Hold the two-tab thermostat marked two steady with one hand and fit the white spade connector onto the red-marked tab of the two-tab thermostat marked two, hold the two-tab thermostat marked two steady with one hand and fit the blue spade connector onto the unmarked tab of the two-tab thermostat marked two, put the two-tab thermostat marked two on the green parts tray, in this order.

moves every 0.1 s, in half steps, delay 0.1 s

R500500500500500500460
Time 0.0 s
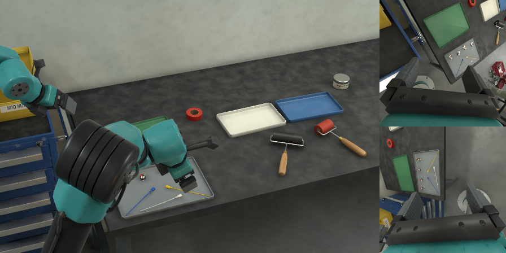C537 R501753541517586547546535418094 L412754606541580544590472468094

R499502506501496498460
R499508517502492496460
R500516533501484494500
R501522551502476490500
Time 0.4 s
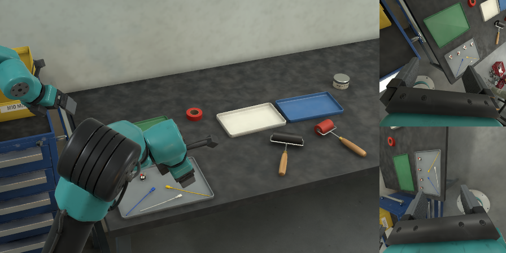C537 R501756546516585549554534423057 L412754606541580544590472468094

R502528564505470489500
R502532569505466489500
R501534571506464487500
R498534572508464488500
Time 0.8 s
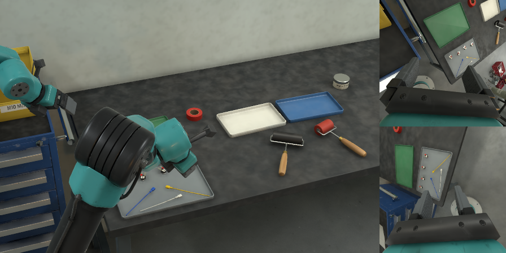C537 R502762559511583555572531438049 L412754606541580545590472468094

R500536572507464490500
R501538571508464488500
R500538572509464489500
R500538572509466491500
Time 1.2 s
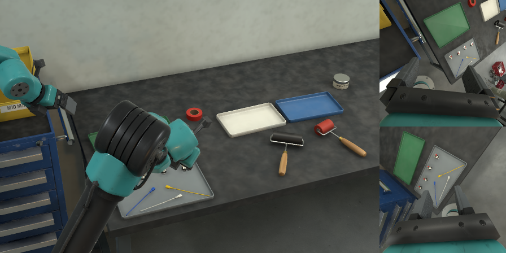C537 R502770575502579561589527462049 L412754606541580545590472468094

R500540572511466490500
R500542572511464490500
R500542572511464490500
R503544572511466490500
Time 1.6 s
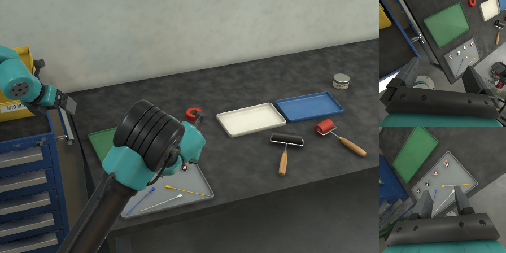C537 R501780591492575566597521488049 L412754606541580545590472468094

R501544571513466491500
R500546572513466491500
R501548571514466489500
R500548568516468490500
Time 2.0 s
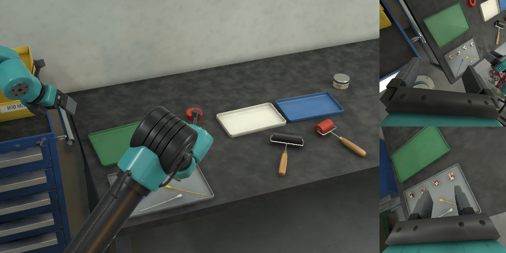C537 R501790606480570568598513515049 L412754606541580545590472468094

R500548568516468490500
R502550564514470489500
R501550551511476490500
R501550536510482493500
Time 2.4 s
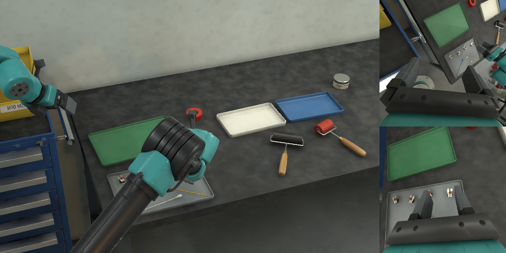C537 R501802620470565570592502538049 L412754606541580545590472468094

R502540521506490496500
R500530509
R499514502
R500506500
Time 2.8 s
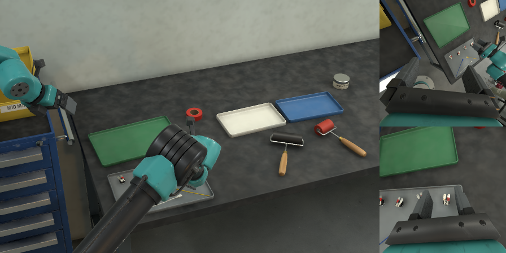C537 R501808622469564570591500541049 L412754606541580544590472468094

hold
hold
hold
R503508499500500500485
R503518499
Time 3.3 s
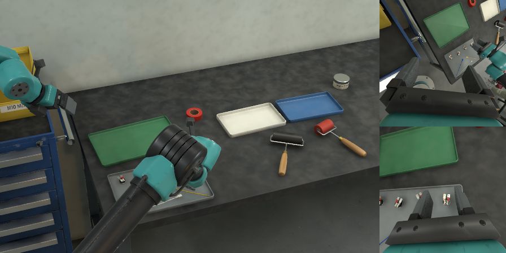C537 R502809622469564570591500541043 L412754606541580544590472468094

R503526499
R503530499
R504524500
R502516501
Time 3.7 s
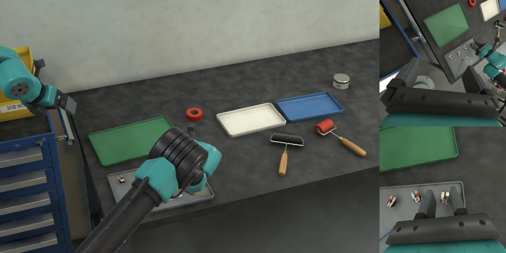C537 R502814621469564570591500541034 L412754606541580544590472468094

R500508500
hold
hold
R500500500500500500466
hold
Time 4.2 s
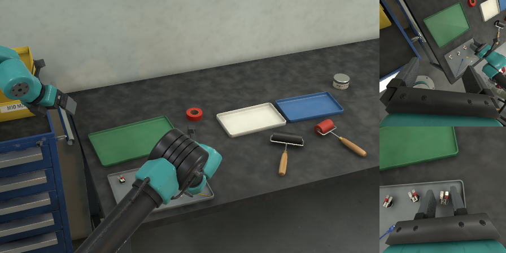C537 R502815621469564570591500541034 L412754606541580544590472468094

hold
hold
hold
hold
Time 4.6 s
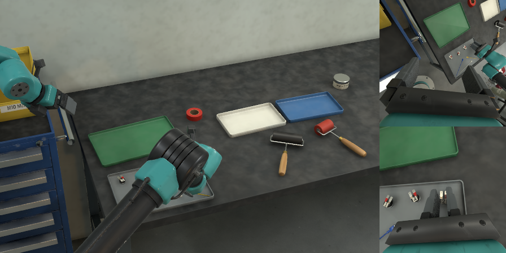C537 R502815621469564570591500541017 L412754606541580544590472468094

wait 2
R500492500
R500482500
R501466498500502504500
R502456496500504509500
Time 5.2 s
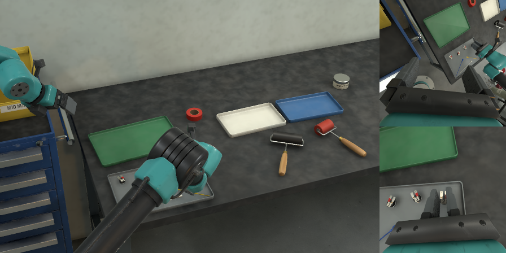C537 R502811621468564570591501540017 L412754606541580544590472468094

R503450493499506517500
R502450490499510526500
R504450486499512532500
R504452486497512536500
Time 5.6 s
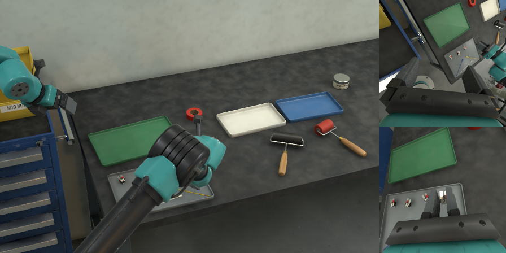C537 R503800619463558572592517534017 L412754606541580544590472468094

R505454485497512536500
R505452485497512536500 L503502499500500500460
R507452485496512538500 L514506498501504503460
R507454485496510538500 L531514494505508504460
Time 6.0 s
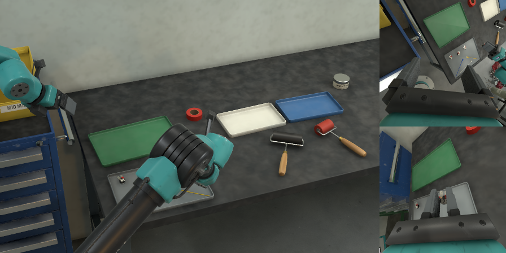C537 R504790616455549575587543525017 L413755606541580544590472467082

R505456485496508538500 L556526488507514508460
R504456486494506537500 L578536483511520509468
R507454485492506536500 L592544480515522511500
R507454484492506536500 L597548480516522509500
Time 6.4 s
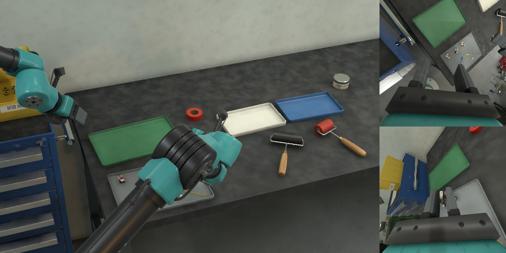C537 R505780613447538576573566518017 L429762602542579545586481453046

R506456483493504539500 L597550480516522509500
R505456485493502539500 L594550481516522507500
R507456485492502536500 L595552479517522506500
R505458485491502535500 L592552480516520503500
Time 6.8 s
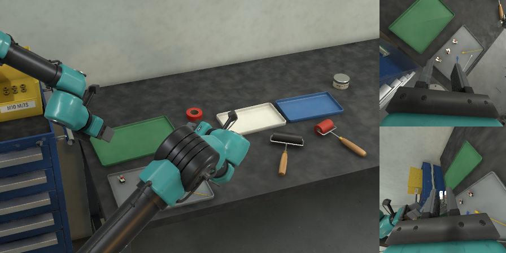C537 R506769609439524575548587511017 L452775597546575547577494436041

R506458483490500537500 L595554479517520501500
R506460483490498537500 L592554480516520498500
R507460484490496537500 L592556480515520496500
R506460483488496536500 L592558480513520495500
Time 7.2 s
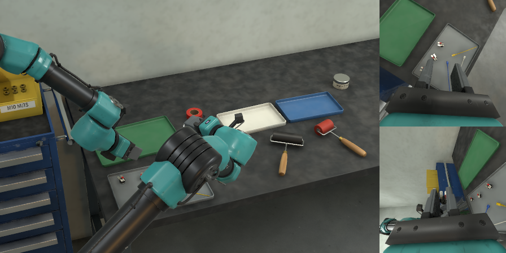C537 R508761605433514573525597505017 L470786593553570548567500426041

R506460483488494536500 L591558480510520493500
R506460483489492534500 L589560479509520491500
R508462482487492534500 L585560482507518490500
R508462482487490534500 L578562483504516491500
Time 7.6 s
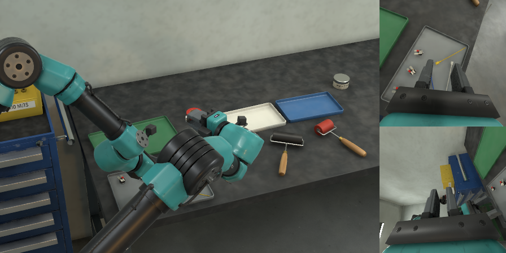C537 R509752601427501568496600495017 L492801588565563542554501416041

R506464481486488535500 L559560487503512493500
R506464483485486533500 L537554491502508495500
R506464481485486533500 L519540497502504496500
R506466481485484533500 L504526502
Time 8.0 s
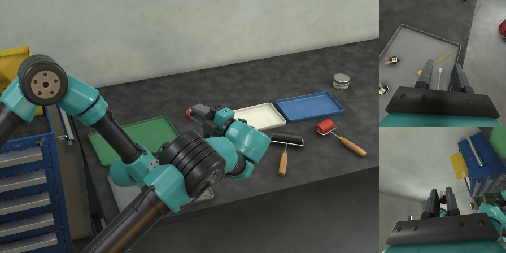C537 R510745597422490562475596484017 L499810586569560540549500413041

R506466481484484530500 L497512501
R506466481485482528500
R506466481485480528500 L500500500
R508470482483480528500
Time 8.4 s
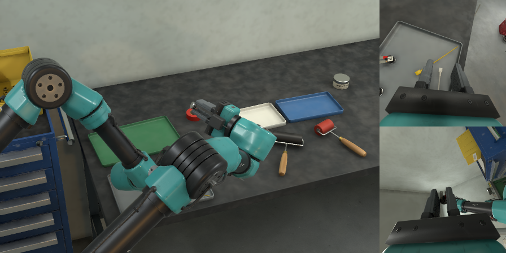C537 R512737593418479553458585469017 L499812586569560540549500413041

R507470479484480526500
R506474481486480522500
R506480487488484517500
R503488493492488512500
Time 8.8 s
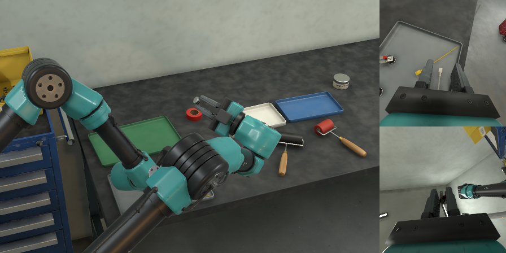C537 R513731589415470543450572452017 L499812586569560540550500413041

R502494496
hold
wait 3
L500502500500500500473
L500506500
